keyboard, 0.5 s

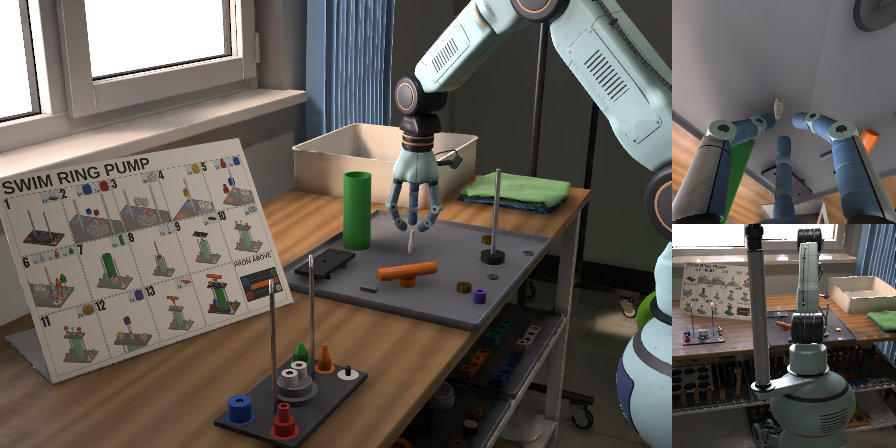R 150 494 1459, -3 100 3, -9 2 -100, 24, tips 0 -20 146, 17 10 146, -18 10 146. Base. Camera 565, 0 32 95, 100 0 0

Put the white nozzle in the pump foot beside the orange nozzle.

> d2 f22 w8 q1
